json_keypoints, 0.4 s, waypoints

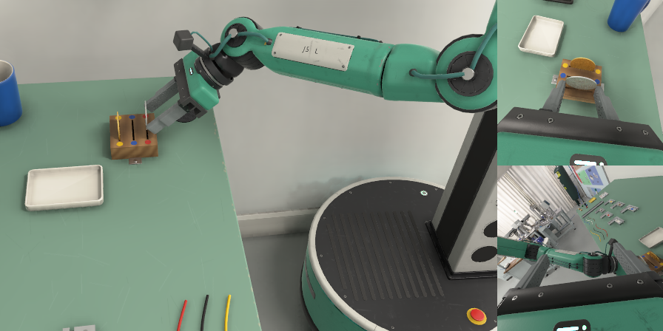R 555 -15 367, 0 98 -21, 90 -9 -42, 110. L 670 133 58, 75 6 -65, 8 -100 1, 49. Camera 645 1000 759, -12 -72 -69, -99 11 6
{"right": {"points": [555.1, -132.2, 392.4, 496.4, -9.0, 394.5, 613.8, -20.7, 340.0]}, "left": {"points": [579.8, 126.1, 137.0, 673.2, 98.6, 58.6, 667.4, 167.8, 58.2]}}

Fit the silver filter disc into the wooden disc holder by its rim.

{"right": {"points": [555.5, -132.3, 392.6, 496.7, -9.1, 394.6, 614.3, -20.8, 340.3]}, "left": {"points": [579.1, 126.8, 134.6, 672.1, 104.1, 56.2, 667.0, 163.7, 55.9]}}
